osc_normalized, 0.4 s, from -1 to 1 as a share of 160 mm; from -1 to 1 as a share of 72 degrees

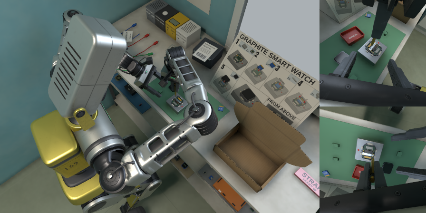R 426 46 129, 0 0 -100, -57 82 0, 8. L 385 96 104, 47 -63 -62, -80 -59 0, 70. Base. Camera 90 -458 1017, 22 45 -86, 85 -52 -5

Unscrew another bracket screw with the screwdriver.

[-0.006, 0.015, 0.000, 0.002, -0.001, -0.642, 1.00, 0.000, 0.000, 0.000, 0.000, 0.000, 0.000, -0.26, 0.000, 0.000, 0.000]
